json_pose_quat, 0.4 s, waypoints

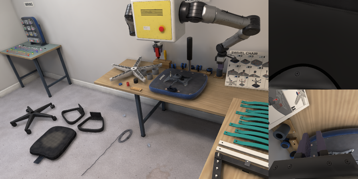R 396 -330 817, -1 0 -100, -100 -2 1, 18. L 582 358 819, 1 -1 -100, -4 -100 1, 60. Base. Camera -1225 -672 1640, 67 53 -52, 55 -82 -14
{"right": {"position": [0.396, -0.330, 0.817], "rotation": [0.003, 0.713, -0.701, -0.001], "gripper": 0.018}, "left": {"position": [0.582, 0.358, 0.819], "rotation": [0.004, 1.000, -0.021, 0.004], "gripper": 0.060}, "base": [0.000, 0.000, 0.000]}

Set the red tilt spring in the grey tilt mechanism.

{"left": {"position": [0.582, 0.358, 0.857]}}
